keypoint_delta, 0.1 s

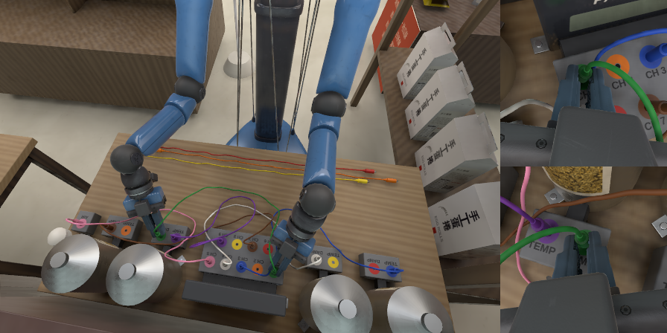R -276 679 164, 20 76 -63, -95 0 -30, 12. L 59 668 63, -38 74 -55, -83 0 56, 13. Base. Camera 1541, -1 88 48, 100 2 0

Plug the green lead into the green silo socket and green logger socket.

R500500500514499504486499495 L499500500488499509513499492 B500500500
